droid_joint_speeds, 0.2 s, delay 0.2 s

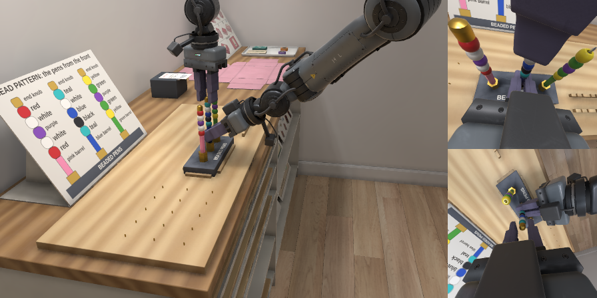R joints 77 3 -128 95 -52 -16 -66, 325 -15 188, 0 0 -100, -92 39 0, 24. L joints -23 -8 -35 70 29 7 -2, 324 -15 86, 84 -13 -53, -15 -99 0, 10. Torso joints 746. Base. Camera 65 935 502, 21 -88 -42, -98 -21 -4

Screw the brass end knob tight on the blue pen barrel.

[0.00, 0.00, 0.00, 0.01, 0.00, 0.00, -2.01, 0.75, -0.01, 0.00, 0.00, 0.01, 0.00, -0.01, 0.00, 1.00, -0.002, 0.000, 0.000, 0.00]
